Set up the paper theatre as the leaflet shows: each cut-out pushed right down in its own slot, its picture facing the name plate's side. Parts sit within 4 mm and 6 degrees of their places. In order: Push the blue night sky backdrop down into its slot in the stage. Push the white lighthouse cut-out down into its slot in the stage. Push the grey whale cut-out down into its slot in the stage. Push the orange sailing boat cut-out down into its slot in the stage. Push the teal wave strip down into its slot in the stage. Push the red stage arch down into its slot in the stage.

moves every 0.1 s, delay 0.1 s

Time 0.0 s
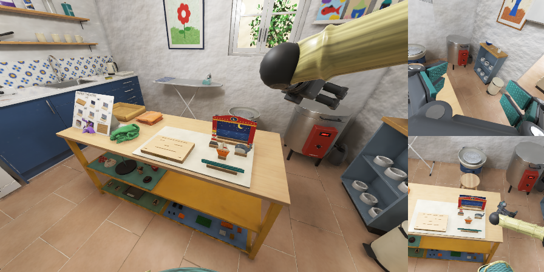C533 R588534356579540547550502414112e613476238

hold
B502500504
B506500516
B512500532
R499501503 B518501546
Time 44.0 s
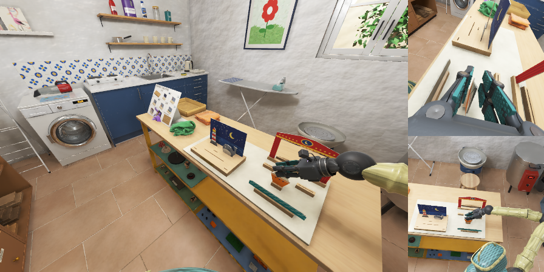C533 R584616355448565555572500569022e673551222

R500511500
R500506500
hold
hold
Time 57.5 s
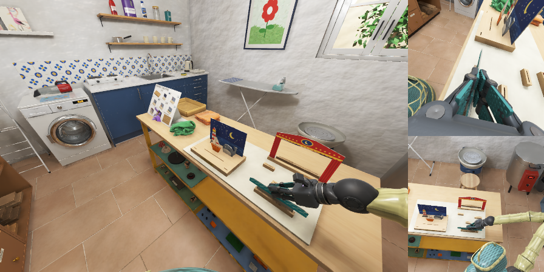C533 R572622335448567554572500569002e669536216

R485483518
R479486525
R473489531
R469490536
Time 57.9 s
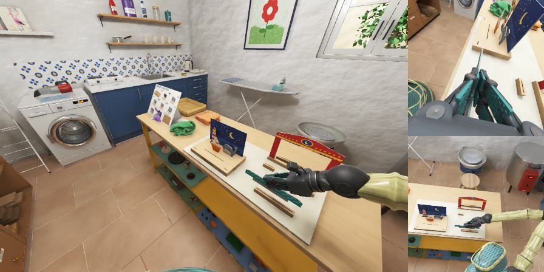C533 R566616341448567553572500569002e665531224

R467493538
R467495539
R468497538
R470498537
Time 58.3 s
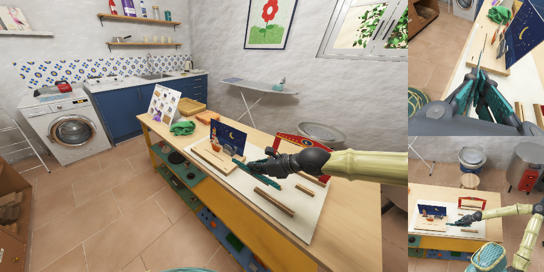C533 R553613358448567553572500570002e654523245

R470499537
R469499538
R467500539
R467501540e464495541
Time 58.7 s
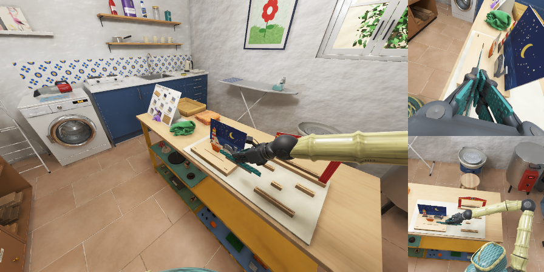C533 R539612374448567553572500570002e642521264

R468503540e464498539
R468504539e467505537
R470506536e470509534
R473508532e473510530
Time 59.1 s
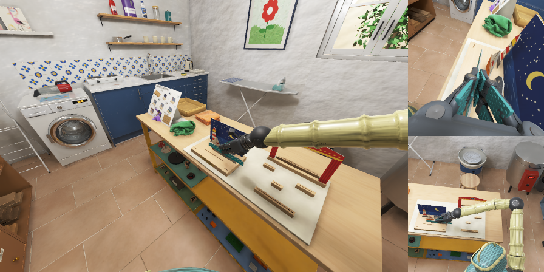C533 R525614391448567553572501570002e629523281

R479510526e476508524
R484512519e481507519
R491511512e487504512
R496510506e491501507
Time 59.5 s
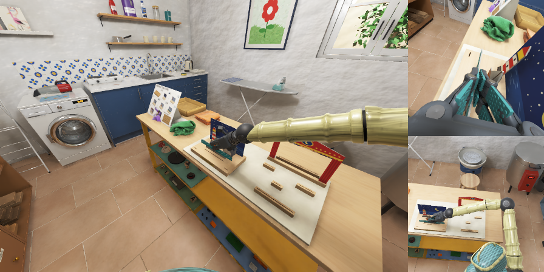C533 R515618402448567553572500569002e619528292

R499507502e495501504
R500505501e497500502
Re498500501
Re500500500
